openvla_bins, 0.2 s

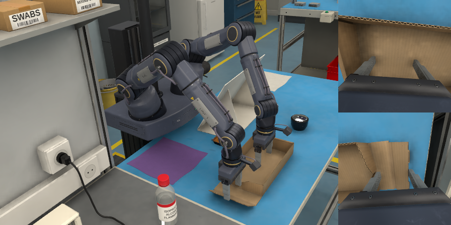R 222 268 1237, 10 86 50, -59 45 -66, 73. L 384 181 1441, 8 88 47, -59 42 -69, 99. Base. Camera 880, -8 -88 -47

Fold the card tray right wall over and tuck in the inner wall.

129 124 129 128 128 128 164 128 128 128 128 128 128 230 128 128 128
